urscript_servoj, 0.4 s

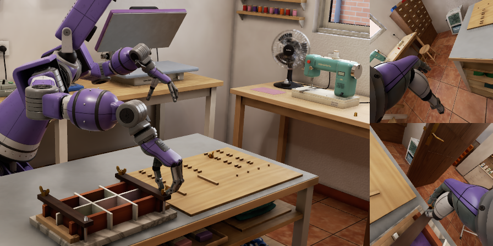R joints 140 84 -108 67 88 -55 6, 506 -639 95, -1 0 -100, 92 -38 -1, 16, tips 15 31 124, 21 62 125, 4 63 126, -13 63 121. L joints 59 71 -9 131 63 -89 41, 455 302 121, 0 0 -100, -100 0 0, 96, tips 15 12 123, 21 -106 124, 4 -106 125, -13 -107 122. Torso joints 359. Base. Camera 525 -1984 654, 2 96 -27, 100 0 4
servoj([2.4513, 1.4629, -1.8909, 1.1648, 1.5337, -0.9589, 0.1105]) # right
rq_move(212) # right
set_thumb([0.015, 0.031, 0.124]) # right
set_index([0.021, 0.062, 0.125]) # right
set_middle([0.004, 0.063, 0.126]) # right
set_ring([-0.013, 0.063, 0.121]) # right
servoj([1.0242, 1.2324, -0.1498, 2.2858, 1.1074, -1.5576, 0.7161]) # left
rq_move(0) # left
set_thumb([0.015, 0.012, 0.123]) # left
set_index([0.021, -0.106, 0.124]) # left
set_middle([0.004, -0.106, 0.125]) # left
set_ring([-0.013, -0.107, 0.122]) # left
set_torso([0.359])
set_base([0.000, 0.000, 0.0000])

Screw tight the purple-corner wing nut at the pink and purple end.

servoj([2.4513, 1.4675, -1.8915, 1.1969, 1.4555, -0.9599, 0.2417]) # right
rq_move(239) # right
set_thumb([0.015, 0.036, 0.124]) # right
set_index([0.021, 0.057, 0.125]) # right
set_middle([0.004, 0.058, 0.126]) # right
set_ring([-0.013, 0.058, 0.121]) # right
set_base([0.000, 0.000, -0.0001])
